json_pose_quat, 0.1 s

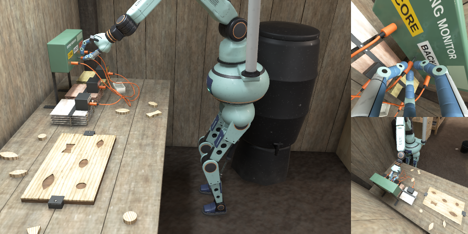R 705 182 1051, 79 -10 -61, 20 -89 40, 15, tips 0 -13 149, 16 9 147, -13 8 151. Base. Camera 327 1684 1529, -3 -88 -47, -100 2 3
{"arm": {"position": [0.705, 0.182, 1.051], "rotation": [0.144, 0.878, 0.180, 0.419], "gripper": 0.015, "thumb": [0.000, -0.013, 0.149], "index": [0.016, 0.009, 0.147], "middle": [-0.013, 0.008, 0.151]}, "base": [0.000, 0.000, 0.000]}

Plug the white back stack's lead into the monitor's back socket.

{"arm": {"position": [0.706, 0.181, 1.050], "rotation": [0.144, 0.878, 0.181, 0.419], "gripper": 0.001, "thumb": [0.000, -0.009, 0.147], "middle": [-0.007, 0.002, 0.148]}}
